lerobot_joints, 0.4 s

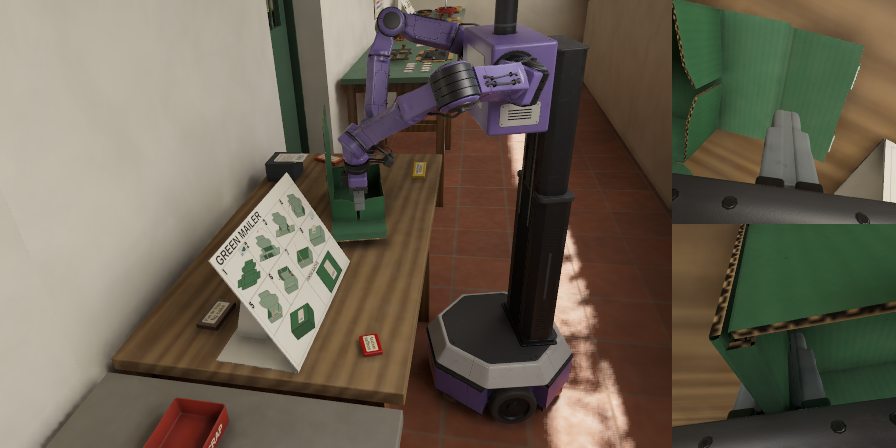R joints 113 7 21 106 -114 -30 127, 500 -145 27, 37 -1 -93, 2 100 0, 13. L joints 110 46 46 102 -57 -60 59, 494 209 109, 0 -16 -99, 2 99 -16, 0. Torso joints 818. Base. Camera 516 1535 781, 3 -88 -48, -100 1 -8
{"right_j1.pos": 113.4, "right_j2.pos": 6.7, "right_j3.pos": 21.1, "right_j4.pos": 106.0, "right_j5.pos": -114.2, "right_j6.pos": -29.8, "right_j7.pos": 127.1, "right_grip.pos": 14, "left_j1.pos": 109.7, "left_j2.pos": 45.5, "left_j3.pos": 45.5, "left_j4.pos": 101.9, "left_j5.pos": -57.1, "left_j6.pos": -60.3, "left_j7.pos": 58.7, "left_grip.pos": 0, "t1.pos": 817.6, "forward.pos": 0.0, "left.pos": 0.0, "turn_left.pos": 0.0}

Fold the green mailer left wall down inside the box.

{"right_j1.pos": 113.1, "right_j2.pos": 6.7, "right_j3.pos": 21.1, "right_j4.pos": 105.8, "right_j5.pos": -114.4, "right_j6.pos": -29.8, "right_j7.pos": 127.2, "right_grip.pos": 0, "left_j1.pos": 100.3, "left_j2.pos": 56.1, "left_j3.pos": 47.5, "left_j4.pos": 93.1, "left_j5.pos": -52.2, "left_j6.pos": -56.8, "left_j7.pos": 36.3, "left_grip.pos": 0, "t1.pos": 818.2, "forward.pos": -0.1, "left.pos": 0.0, "turn_left.pos": 0.0}
